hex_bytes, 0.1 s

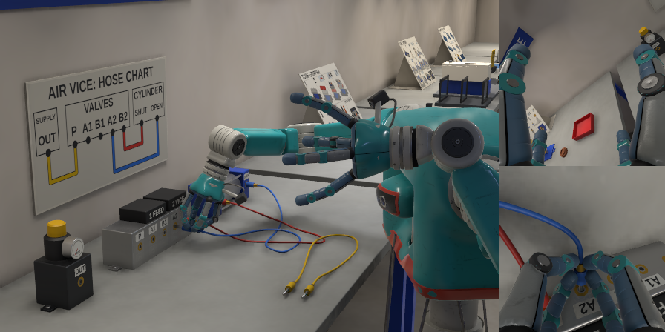R -132 572 1701, -38 91 -18, -87 -41 -26, 14, tips 0 -13 122, 11 0 122, 0 14 123, -15 0 122. L 72 239 1047, -97 7 24, 25 4 97, 126, tips 0 73 123, 73 0 123, 0 -73 123, -73 0 123. Base. Camera 623, 0 24 97, 100 0 0

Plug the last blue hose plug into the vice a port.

7DC827803800800800FFF80084B7CF7A88007B58007B37B385C8007BD800800800800800800000800800800800800800800800800800800800800800800
